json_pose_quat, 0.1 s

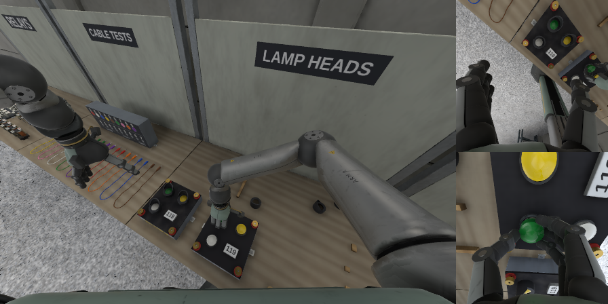R 395 25 92, 0 0 -100, -95 30 0, 38, tips 0 -28 145, 23 15 146, 0 27 147, -23 13 147. L 425 381 390, -1 0 -100, 17 -98 0, 126, tips 0 76 145, 23 -74 147, 0 -74 147, -23 -74 147. Base. Camera 136 2 800, 69 -1 -73, -1 -100 0
{"right": {"position": [0.395, 0.025, 0.092], "rotation": [0.000, 0.593, -0.805, 0.000], "gripper": 0.038, "thumb": [0.000, -0.028, 0.145], "index": [0.023, 0.015, 0.146], "middle": [0.000, 0.027, 0.147], "ring": [-0.023, 0.013, 0.147]}, "left": {"position": [0.425, 0.381, 0.390], "rotation": [0.002, 0.996, 0.088, -0.003], "gripper": 0.126, "thumb": [0.000, 0.076, 0.145], "index": [0.023, -0.074, 0.147], "middle": [0.000, -0.074, 0.147], "ring": [-0.023, -0.074, 0.147]}, "base": [0.000, 0.000, 0.000]}

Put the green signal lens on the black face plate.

{"right": {"position": [0.395, 0.026, 0.091], "gripper": 0.023, "thumb": [0.000, -0.022, 0.144], "index": [0.023, 0.011, 0.145], "middle": [0.000, 0.023, 0.146], "ring": [-0.023, 0.009, 0.145]}}
